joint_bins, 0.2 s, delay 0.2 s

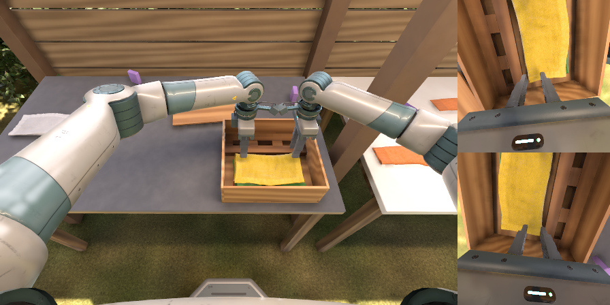R joints 60 37 -74 89 71 -90 -40, 611 -239 94, -9 0 -100, 100 -1 -9, 34. L joints 71 5 -91 71 -103 83 -23, 613 -54 93, -9 0 -100, -100 1 9, 34. Torso joints 840. Base. Head 0 54. Camera 130 -2 754, 58 0 -82, 0 -100 0

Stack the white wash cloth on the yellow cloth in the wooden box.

130 134 131 143 127 125 136 67 133 132 129 143 126 131 139 68 128 128 128 128 128 128
